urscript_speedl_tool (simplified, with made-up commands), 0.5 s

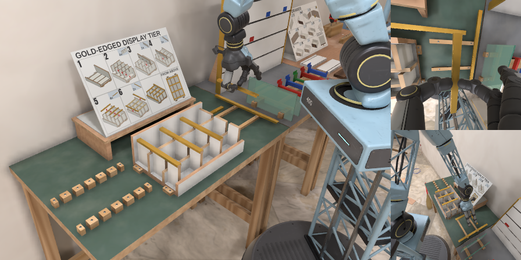R 181 589 1217, 16 97 18, 67 -24 71, 9, tips 0 -19 158, 30 101 173, 0 13 161, -30 100 174. Base. Camera 768, 2 55 84, 100 -3 0

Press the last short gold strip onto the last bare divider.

speedl(in_tool([-0.053, -0.225, -0.053, -0.13, 0.01, 0.00]), a=5)
rq_move(255)
set_thumb([0.000, 0.000, 0.000])
set_index([0.000, -0.005, 0.002])
set_middle([0.000, -0.002, -0.001])
set_ring([0.000, -0.007, 0.003])
set_base([0.000, 0.000, 0.000])
